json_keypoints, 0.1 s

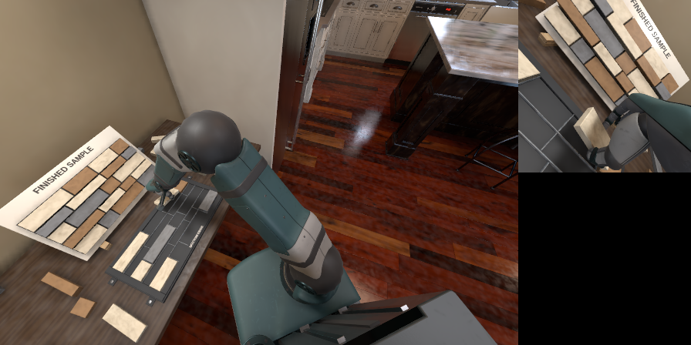R 514 374 886, 12 -10 -99, 64 77 0, 23, tips 15 20 124, 15 71 125, 6 45 62. Base. Camera 10 148 1573, 57 -20 -80, -33 -94 0
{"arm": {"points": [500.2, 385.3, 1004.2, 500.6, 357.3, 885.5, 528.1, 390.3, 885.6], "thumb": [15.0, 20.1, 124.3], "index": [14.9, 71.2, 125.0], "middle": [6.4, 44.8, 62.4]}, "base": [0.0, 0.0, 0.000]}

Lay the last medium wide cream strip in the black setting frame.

{"arm": {"points": [501.3, 385.1, 1001.0, 506.4, 363.0, 882.4, 524.2, 384.3, 882.4], "thumb": [16.3, 39.3, 120.2], "index": [17.4, 52.9, 120.3], "middle": [6.4, 44.8, 62.3]}, "base": [-0.1, 0.0, 0.000]}
